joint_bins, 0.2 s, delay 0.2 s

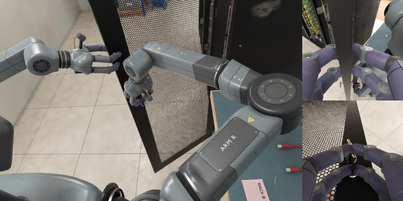R joints 112 54 -113 107 -84 63 104, 601 -99 162, 26 21 -94, -61 79 0, 0, tips 22 -9 175, 22 7 175, -22 9 176, -22 -10 176. L joints 105 57 -92 113 -81 34 -86, 616 -55 379, 51 -73 -47, -82 -57 1, 0, tips 22 5 173, 22 -12 175, -22 -13 174, -22 4 174. Torso joints 666. Camera -5 -309 854, 64 16 -75, 7 -99 -16

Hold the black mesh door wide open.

128 127 128 127 128 128 128 0 128 128 128 128 128 128 128 128 128 128 128 128 128 128 128 128 128 128 128 0 128 128 128 128 128 128 128 128 128 128 128 128 128
